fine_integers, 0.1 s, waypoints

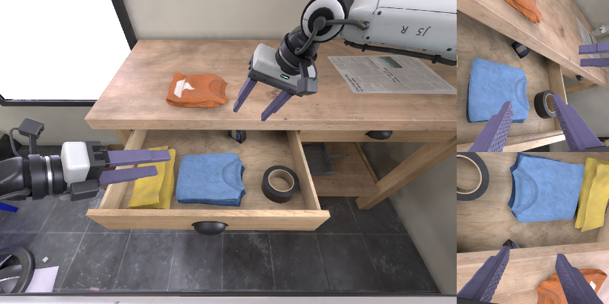R 547 -60 255, 24 34 -91, 3 93 35, 71. L 392 162 231, 50 -68 -54, 3 -61 79, 62. Base. Head 0 52. Camera 145 0 590, 62 0 -79, 0 -100 0
54668,-6031,25502,1077,28651,5190,7117,39241,16206,23055,21721,3241,5672,6187,0,0,0,14,9064

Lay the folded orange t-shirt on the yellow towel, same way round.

55926,-4477,25719,999,28524,4961,7117,45225,17633,24242,23866,2567,5321,6187,9,20,2,141,9064
